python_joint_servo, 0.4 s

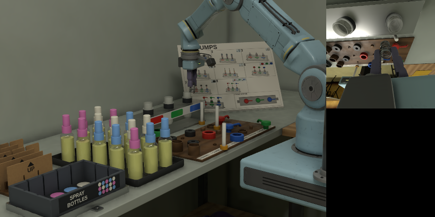R joints 11 49 -8 71 -13 70 -53, 669 -166 944, 0 -1 -100, 25 -97 1, 22. Torso joints 517. Base. Camera -595 1309 1298, 67 -71 -22, -73 -69 -2
arm.servo_j([0.190, 0.860, -0.139, 1.244, -0.223, 1.224, -0.931])
arm.gripper.move(0.022)
torso.move(0.517)
base.move(0.000, 0.000, 0.000)

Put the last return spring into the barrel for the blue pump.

arm.servo_j([0.217, 0.979, -0.136, 0.981, -0.273, 1.398, -0.992])
arm.gripper.move(0.017)
